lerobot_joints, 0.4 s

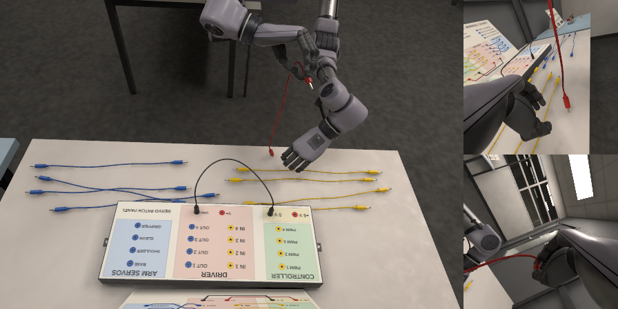R joints 73 -9 66 59 -85 -68, 711 26 400, 51 53 -68, -16 83 53, 4, tips 15 35 124, 21 56 126, 5 53 125, -11 49 121, -29 50 109. L joints 58 -8 47 32 -84 -33, 686 62 60, -20 -22 -95, -68 74 -3, 32, tips 15 -23 124, 23 -70 125, 5 -70 126, -13 -70 121, -33 -71 109. Torso joints 354. Base. Camera 1286 -153 839, -61 3 -79, -1 100 4
{"right_j1.pos": 73.0, "right_j2.pos": -9.3, "right_j3.pos": 66.4, "right_j4.pos": 59.0, "right_j5.pos": -84.9, "right_j6.pos": -68.1, "right_grip.pos": 5, "right_thumb_x.pos": 15.3, "right_thumb_y.pos": 34.6, "right_thumb_z.pos": 124.4, "right_index_x.pos": 21.2, "right_index_y.pos": 55.6, "right_index_z.pos": 125.6, "right_middle_x.pos": 5.0, "right_middle_y.pos": 52.6, "right_middle_z.pos": 124.6, "right_ring_x.pos": -10.9, "right_ring_y.pos": 48.9, "right_ring_z.pos": 121.4, "right_little_x.pos": -28.8, "right_little_y.pos": 50.5, "right_little_z.pos": 108.8, "left_j1.pos": 58.2, "left_j2.pos": -8.0, "left_j3.pos": 46.9, "left_j4.pos": 32.2, "left_j5.pos": -84.3, "left_j6.pos": -33.0, "left_grip.pos": 33, "left_thumb_x.pos": 15.3, "left_thumb_y.pos": -23.1, "left_thumb_z.pos": 124.1, "left_index_x.pos": 22.5, "left_index_y.pos": -70.1, "left_index_z.pos": 125.4, "left_middle_x.pos": 5.0, "left_middle_y.pos": -70.3, "left_middle_z.pos": 125.8, "left_ring_x.pos": -12.9, "left_ring_y.pos": -70.3, "left_ring_z.pos": 121.3, "left_little_x.pos": -33.2, "left_little_y.pos": -71.3, "left_little_z.pos": 109.4, "t1.pos": 353.7, "forward.pos": 0.0, "left.pos": 0.0, "turn_left.pos": 0.0}

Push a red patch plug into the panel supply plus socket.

{"right_j1.pos": 73.1, "right_j2.pos": -9.3, "right_j3.pos": 66.3, "right_j4.pos": 59.0, "right_j5.pos": -84.9, "right_j6.pos": -68.0, "right_grip.pos": 0, "right_thumb_x.pos": 18.9, "right_thumb_y.pos": 51.4, "right_thumb_z.pos": 118.6, "right_index_x.pos": 20.2, "right_index_y.pos": 41.6, "right_index_z.pos": 120.1, "right_middle_x.pos": 5.0, "right_middle_y.pos": 51.4, "right_middle_z.pos": 124.1, "right_ring_x.pos": -11.0, "right_ring_y.pos": 48.8, "right_ring_z.pos": 121.4, "right_little_x.pos": -29.0, "right_little_y.pos": 50.4, "right_little_z.pos": 108.8, "left_j1.pos": 58.4, "left_j2.pos": -8.3, "left_j3.pos": 45.9, "left_j4.pos": 32.1, "left_j5.pos": -83.8, "left_j6.pos": -33.8, "left_grip.pos": 33, "left_thumb_x.pos": 15.4, "left_thumb_y.pos": -23.0, "left_thumb_z.pos": 124.1, "left_index_x.pos": 22.5, "left_index_y.pos": -69.8, "left_index_z.pos": 124.6, "left_middle_x.pos": 5.0, "left_middle_y.pos": -70.4, "left_middle_z.pos": 125.8, "left_ring_x.pos": -13.3, "left_ring_y.pos": -70.4, "left_ring_z.pos": 121.2, "left_little_x.pos": -33.2, "left_little_y.pos": -71.2, "left_little_z.pos": 109.4, "t1.pos": 353.7, "forward.pos": -0.1, "left.pos": -0.2, "turn_left.pos": 0.0}
